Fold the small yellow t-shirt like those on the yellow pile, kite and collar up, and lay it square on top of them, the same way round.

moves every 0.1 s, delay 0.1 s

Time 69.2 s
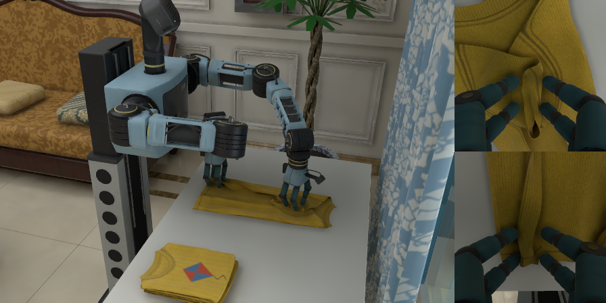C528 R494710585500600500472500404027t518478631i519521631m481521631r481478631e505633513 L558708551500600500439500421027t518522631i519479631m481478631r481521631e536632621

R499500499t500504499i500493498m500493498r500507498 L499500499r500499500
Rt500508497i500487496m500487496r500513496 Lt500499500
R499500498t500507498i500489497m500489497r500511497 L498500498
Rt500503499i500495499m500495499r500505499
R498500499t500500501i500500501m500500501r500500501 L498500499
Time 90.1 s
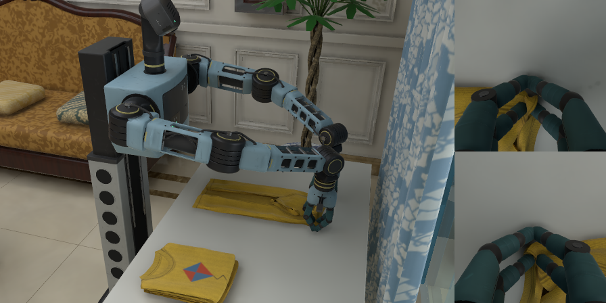C528 R573712529496600502404495526000t519499631i519508632m481514630r481498630e504639507 L584712568496600501597504474000t518502631i519493632m481489631r481505631e535636621

R498488500 L498489501
R497484500 L497484501500500500500
R496480500 L496480502
R494477501 L495477502
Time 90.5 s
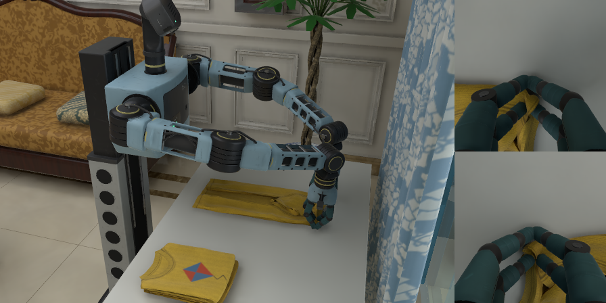C528 R573709529496600501404495526000t519499631i519508632m481514630r481498630e503638505 L584709568496600501597504474000t518502631i519493632m481489631r481505631e536634623

R492474502 L493474503
R490471502 L491471503
R487470503500500501500 L487470504
R485470504 L485470505
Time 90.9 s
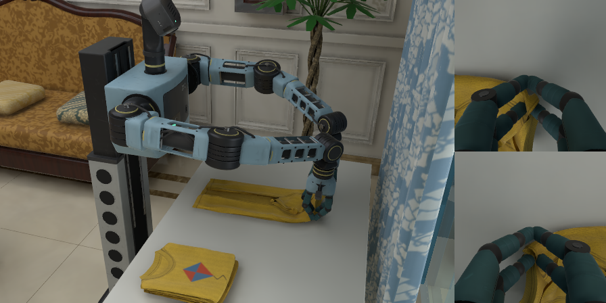C528 R571700529496600501403496526000t519499631i519508632m481514630r481498630e502632500 L581700569496600501597504474000t518502631i519493632m481489631r481505631e537627628

R483470505 L483470505500500501500
R481472506 L481471506
R478473506 L478473506e500481513
R476474506e492484486 L476474507
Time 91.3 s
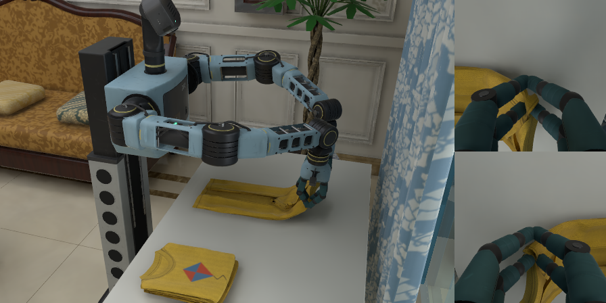C528 R566691531496600501404496526000t519499631i519508632m481514630r481498630e500627496 L577691570496600501597504474000t518502631i519493632m481489631r481505631e537622633

R474475507e491485486 L474475508501501501500
R473477507e491485487 L472477509
R471479508500501502500 L471479509
R470481508 L470481509
